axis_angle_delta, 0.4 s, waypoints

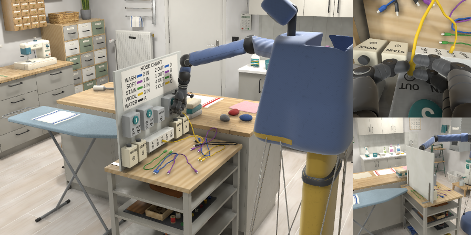R 901 -408 231, 18 1 -98, -6 100 0, 5, tips 0 -16 159, 15 11 161, -15 13 161. Base. Camera -516 1993 1134, 49 -81 -32, -86 -51 -2

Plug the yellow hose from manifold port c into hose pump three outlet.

position: 0.4 0.0 0.0; rotation: -0.21 -0.97 -0.12 0.2; gripper: 0.0; thumb: 0.0 0.9 -0.5; index: 0.0 -0.9 -0.5; middle: 0.0 -0.7 -0.4
base: 0.0 0.0 0.0
